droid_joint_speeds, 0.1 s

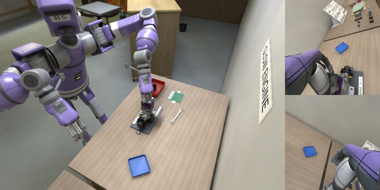R joints 124 80 -78 132 76 -82 53, 428 -273 262, 0 0 -100, 100 -1 0, 69, tips 15 5 125, 21 89 125, 4 89 126, -12 89 122. L joints 143 47 -124 120 76 -38 40, 479 89 164, 0 0 -100, -76 65 0, 1, tips 19 -35 107, 20 -56 109, 7 -45 63, -10 -43 56. Torso joints 443. Base. Camera 876 -425 796, -46 58 -68, 79 61 -1

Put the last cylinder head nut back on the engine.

[0.00, 0.00, 0.00, 0.00, 0.00, 0.00, -0.01, 0.28, 0.000, 0.000, 0.000, 0.000, 0.000, 0.000, 0.000, 0.000, 0.000, 0.000, 0.000, 0.000, -0.53, -0.10, 0.74, 0.37, -1.03, -1.51, 2.28, 0.95, 0.003, 0.013, -0.001, -0.001, -0.012, -0.003, 0.000, 0.000, 0.000, 0.000, 0.000, 0.000, 0.000, 0.000, 0.000, 0.00]
